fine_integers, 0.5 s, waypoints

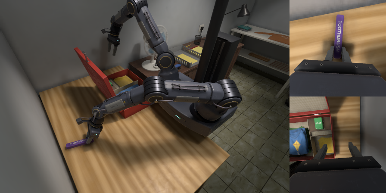R 203 -657 250, 31 0 -95, 1 -100 0, 71. L 631 -180 28, 45 -13 -88, -29 -96 -1, 25. Base. Camera 694 411 802, -46 -59 -66, -80 60 2
20307,-65743,25031,-31014,-79,-4905,7062,63077,-18050,2802,29545,-4377,7356,2530,0,0,0

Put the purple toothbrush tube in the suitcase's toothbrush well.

20306,-65735,25036,-31013,-80,-4903,7062,61838,-16814,7968,29549,-4387,7340,2158,6,2,0
